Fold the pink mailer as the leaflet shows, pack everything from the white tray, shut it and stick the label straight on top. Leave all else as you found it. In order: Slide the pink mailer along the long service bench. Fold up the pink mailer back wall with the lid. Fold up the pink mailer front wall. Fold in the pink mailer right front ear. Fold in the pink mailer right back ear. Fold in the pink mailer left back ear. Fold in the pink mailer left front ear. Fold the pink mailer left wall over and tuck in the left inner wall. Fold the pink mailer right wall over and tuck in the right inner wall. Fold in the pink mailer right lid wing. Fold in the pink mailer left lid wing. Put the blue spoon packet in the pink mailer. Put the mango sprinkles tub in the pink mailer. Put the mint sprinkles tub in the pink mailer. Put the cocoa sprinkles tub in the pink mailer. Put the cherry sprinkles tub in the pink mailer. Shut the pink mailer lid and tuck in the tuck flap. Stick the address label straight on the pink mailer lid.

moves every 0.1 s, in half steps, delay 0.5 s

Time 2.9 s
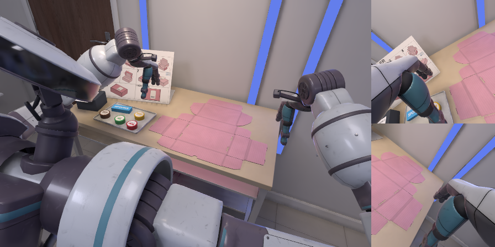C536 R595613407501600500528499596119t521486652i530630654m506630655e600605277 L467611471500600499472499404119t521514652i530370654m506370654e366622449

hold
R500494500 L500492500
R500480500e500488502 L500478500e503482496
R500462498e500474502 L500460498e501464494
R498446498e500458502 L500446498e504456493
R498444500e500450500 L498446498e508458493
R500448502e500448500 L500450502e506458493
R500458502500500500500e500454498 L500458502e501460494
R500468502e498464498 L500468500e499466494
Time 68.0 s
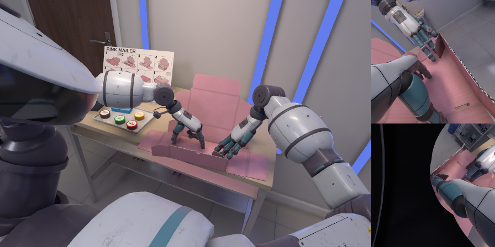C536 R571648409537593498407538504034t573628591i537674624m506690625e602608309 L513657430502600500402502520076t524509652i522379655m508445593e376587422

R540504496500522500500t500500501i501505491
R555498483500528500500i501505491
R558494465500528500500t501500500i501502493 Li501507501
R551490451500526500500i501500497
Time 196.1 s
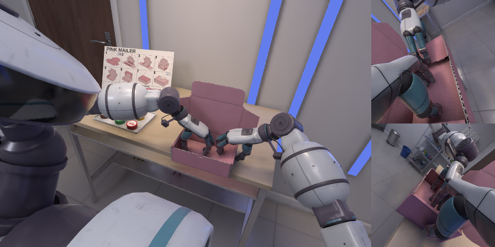C536 R553649409487596524408479532051t522523653i530595654m506594654e600631285 L519656419501600501401501511059t521482653i530402655m505402655e381606419

R499504504500502490500t500505499i500494499m500498500
R499506504499502487500t500507499i500494499m500498500
R501506504496502489500t500508499i500494499m500498500 Lt506499501
R501506504496502489500t500508499i500494499m500498500
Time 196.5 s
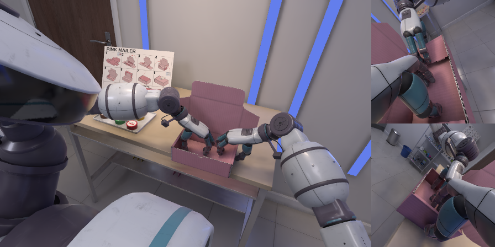C536 R554649409488596524407480532048t522524653i530593655m506592654e600630285 L519656419501600501401501511059t521482653i530402655m505402655e381606419

R502506502496502489500t500509499i500494500m500498500 Lt506498501
R502504502496502489500t500510498i500493499m500498499
R501504504496502491500t500510498i500493499m500497499
R501504504496502491500t500511498i499492498m500497499
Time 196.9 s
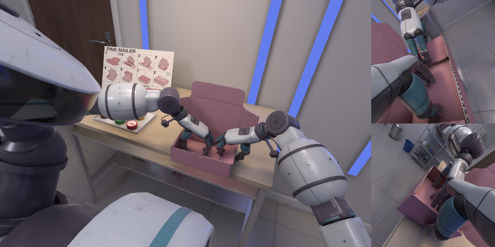C536 R554650409495597523407487533045t522525653i530590654m506590654e600629286 L519656419501600501401501511060t521482653i530402655m505402655e381606419

Rt500511498i499492499m500497500
Rt500512498m500497500
Rt500513498i500493499 Li501502500
Rt501515497i500492498m500497500 Lt506498501
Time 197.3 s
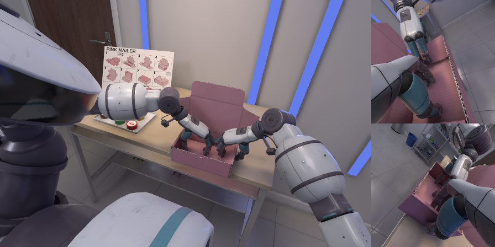C536 R554650409503598521407496535038t522529653i530587654m506587653e601627287 L519656419501600501401501511060t521482653i530402655m505402655e381606419

R499502504t501516497i500491498m500496500
Rt501517496i500491498
Rt501519495i500492498m500497499 Lt506497500i500501500
Rt501520495i500492498m500497499
